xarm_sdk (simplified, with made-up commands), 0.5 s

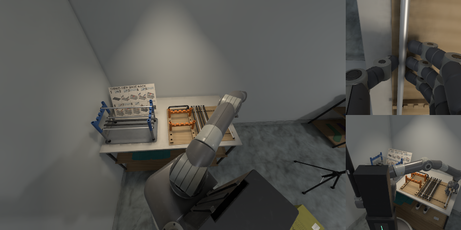R 279 -696 39, 3 6 -100, 50 87 7, 10, tips 0 -20 176, 30 15 178, 0 14 178, -30 15 178. Base. Head -35 50. Camera 3 112 919, 52 -36 -77, -57 -82 0
arm.set_servo_cartesian([278.8, -695.7, 38.9, 176.1, 0.1, 150.2])
arm.set_gripper_position(57)
arm.move_thumb(0.0, -19.8, 175.8)
arm.move_index(30.3, 15.1, 177.9)
arm.move_middle(0.0, 13.8, 178.4)
arm.move_ring(-30.3, 14.7, 178.2)
base.move(0.0, 0.0, 0.0)
head.move(-34.8, 50.3)

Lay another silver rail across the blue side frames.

arm.set_servo_cartesian([288.5, -673.2, 112.1, 176.1, 0.1, 150.2])
arm.set_gripper_position(0)
arm.move_thumb(0.0, -4.8, 169.8)
arm.move_index(30.3, 5.2, 175.1)
arm.move_middle(0.0, 7.0, 175.4)
arm.move_ring(-30.3, 5.7, 175.2)
